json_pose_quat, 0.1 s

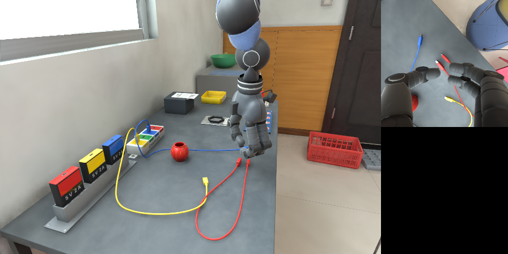R 512 -168 62, 3 -12 -99, -64 76 -11, 15, tips 0 -20 159, 15 18 160, -15 18 160. Base. Camera 456 441 397, 31 -86 -40, -95 -32 -3
{"arm": {"position": [0.512, -0.168, 0.062], "rotation": [0.009, 0.342, -0.938, 0.061], "gripper": 0.015, "thumb": [0.000, -0.020, 0.159], "index": [0.015, 0.018, 0.160], "middle": [-0.015, 0.018, 0.160]}, "base": [0.000, 0.000, 0.000]}

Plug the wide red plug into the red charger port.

{"arm": {"position": [0.515, -0.166, 0.058], "gripper": 0.016, "thumb": [0.000, -0.020, 0.158], "index": [0.015, 0.018, 0.161]}}
